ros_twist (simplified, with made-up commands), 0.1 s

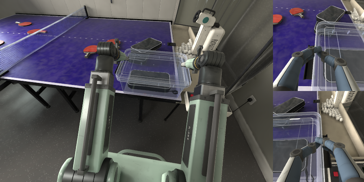R 605 -203 937, 77 1 -64, 0 -100 -1, 0, tips 0 -3 143, 12 0 143, -12 17 146. L 615 185 939, 77 -2 -64, -2 -100 1, 0, tips 0 3 143, 12 0 143, -12 -17 147. Camera 38 12 1314, 66 10 -75, 15 -99 0

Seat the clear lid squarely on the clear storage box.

right_twist: {linear: {x: 0.010, y: 0.006, z: -0.010}, angular: {x: 0.03, y: 0.13, z: 0.03}}
right_gripper: {position: 0.000}
right_thumb: {thumb_x: 0.000, thumb_y: 0.000, thumb_z: 0.000}
right_index: {index_x: 0.000, index_y: 0.000, index_z: 0.000}
right_middle: {middle_x: 0.000, middle_y: 0.000, middle_z: 0.000}
left_twist: {linear: {x: 0.002, y: 0.002, z: -0.015}, angular: {x: -0.03, y: 0.13, z: 0.05}}
left_gripper: {position: 0.000}
left_thumb: {thumb_x: 0.000, thumb_y: 0.000, thumb_z: 0.000}
left_index: {index_x: 0.000, index_y: 0.000, index_z: 0.000}
left_middle: {middle_x: 0.000, middle_y: 0.000, middle_z: 0.000}
